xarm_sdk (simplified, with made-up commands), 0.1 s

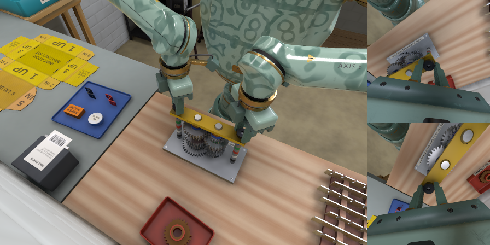R 405 -92 176, 1 0 -100, 67 74 0, 27. L 404 94 175, 0 0 -100, 67 74 0, 27. Base. Camera 726 120 625, -50 -30 -81, -49 87 -2
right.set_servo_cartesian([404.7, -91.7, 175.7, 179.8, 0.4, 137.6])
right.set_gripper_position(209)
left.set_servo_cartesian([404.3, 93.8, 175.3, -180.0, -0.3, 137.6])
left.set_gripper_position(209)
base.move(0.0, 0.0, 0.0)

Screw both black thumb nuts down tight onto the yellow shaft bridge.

right.set_servo_cartesian([404.4, -92.9, 175.3, 179.4, 0.6, 108.6])
right.set_gripper_position(0)
left.set_servo_cartesian([403.6, 94.5, 174.8, -180.0, -0.3, 108.7])
left.set_gripper_position(7)
